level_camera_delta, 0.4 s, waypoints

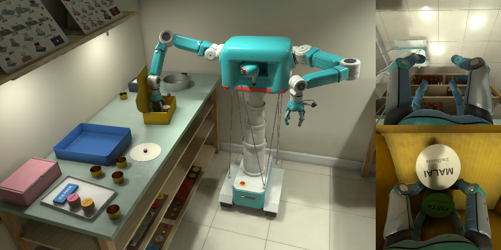R -287 1053 1963, 1 100 0, -82 1 -58, 64, tips 0 -39 123, 38 0 123, 0 38 123, -39 0 123. L 486 913 1467, 0 100 1, 41 0 -91, 68, tips 0 41 123, 41 0 123, 0 -40 123, -40 0 123. Base. Camera 1084, -4 52 85, 100 8 0

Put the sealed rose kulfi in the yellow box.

R500480500500500500504t500499500i502500500m500502500r498500500 L500500500500500500501t500500500i501500500m500500500r500500500 B500500500
